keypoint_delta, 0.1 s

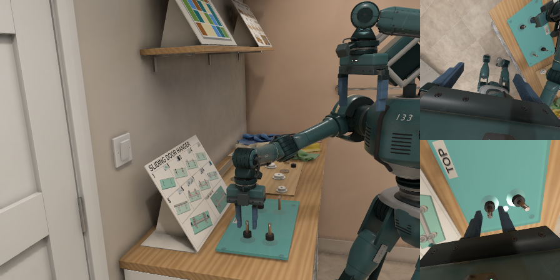R 88 508 1018, 0 100 -2, 95 -1 -31, 36. L 370 136 896, 0 100 0, -40 0 92, 110. Base. Camera 570, -1 23 97, 100 5 0

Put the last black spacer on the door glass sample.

R504461508500499501500499500 L500500500 B500500500
